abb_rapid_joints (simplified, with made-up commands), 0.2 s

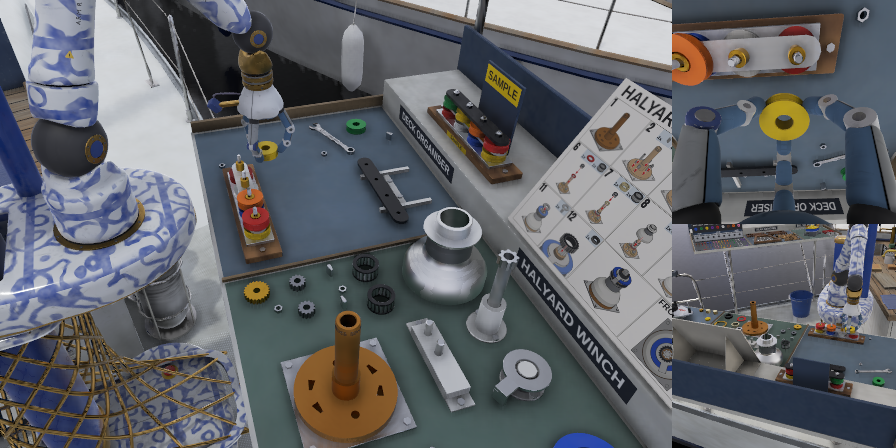R joints -47 16 -36 125 14 42 -50, 405 91 962, 1 0 -100, 62 79 1, 46, tips 0 -30 146, 26 16 146, -28 16 146. Torso joints 551. Base. Camera 178 -838 1577, 29 69 -66, 92 -38 1
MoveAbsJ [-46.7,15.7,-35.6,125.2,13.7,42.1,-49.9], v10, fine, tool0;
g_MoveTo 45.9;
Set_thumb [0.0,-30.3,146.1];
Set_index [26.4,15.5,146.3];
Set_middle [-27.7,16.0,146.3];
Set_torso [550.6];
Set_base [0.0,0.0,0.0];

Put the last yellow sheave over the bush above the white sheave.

MoveAbsJ [-48.3,7.9,-38.3,132.2,7.3,41.7,-46.3], v300, fine, tool0;
g_MoveTo 30.9;
Set_thumb [0.0,-19.6,142.5];
Set_index [12.6,7.2,141.1];
Set_middle [-13.7,8.5,141.6];
Set_base [0.1,0.0,0.0];
